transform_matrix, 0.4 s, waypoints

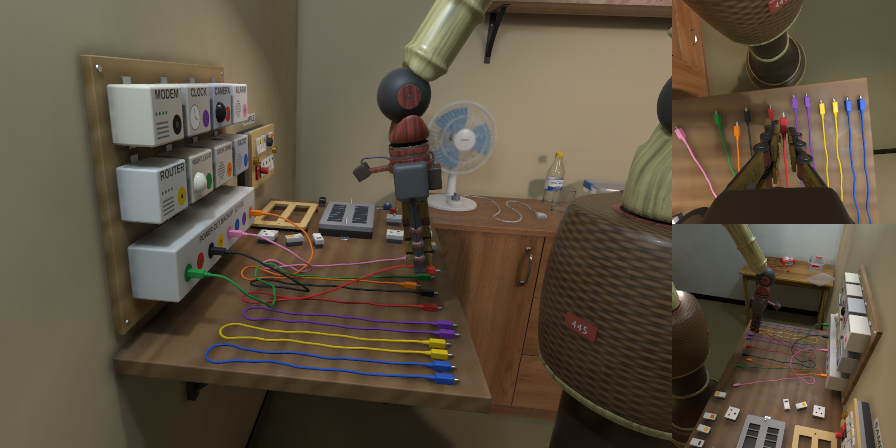R 440 -148 114, -18 5 -98, 53 84 -5, 11. Base. Camera 859 451 405, -38 -87 -31, -92 38 4
matrix: -0.826 0.534 -0.184 0.440 0.533 0.844 0.055 -0.148 0.184 -0.053 -0.981 0.114; gripper: 0.011
base: 0.000 0.000 0.000

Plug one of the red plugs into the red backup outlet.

matrix: -0.417 0.900 -0.127 0.494 0.887 0.434 0.157 -0.163 0.196 -0.048 -0.979 0.192; gripper: 0.000
